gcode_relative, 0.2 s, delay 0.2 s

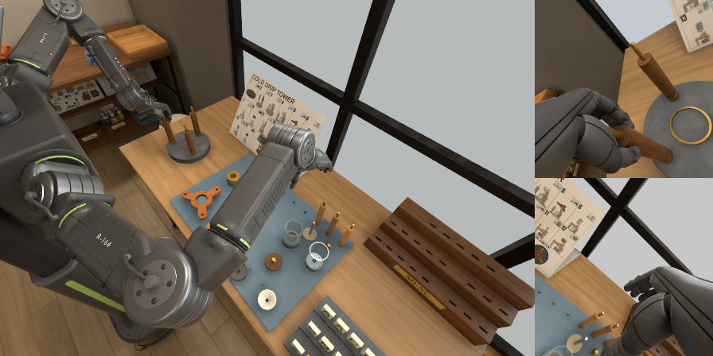R 519 -442 335, 0 0 -100, 100 0 0, 81, tips 13 -10 103, 18 89 104, 3 90 105, -11 90 102, -24 88 86. L 421 214 148, -1 0 -100, -85 -52 1, 18, tips 13 -24 104, 20 -55 105, 5 -55 105, -8 -34 52, -17 -33 47. Base. Camera 168 -658 820, 44 44 -78, 74 -67 3

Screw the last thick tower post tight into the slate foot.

T1 G91 G1 X-0.1 Y0.4 Z0.2
T2 G91 G1 X-0.3 Y0.9 Z-0.1 A0.2 B0.0 C-23.0 S3.8
T2 M100 (middle) 0.3 -0.5 1.0
T2 M100 (ring) -0.9 0.1 -1.7
T2 M100 (little) -0.3 -0.1 -1.1
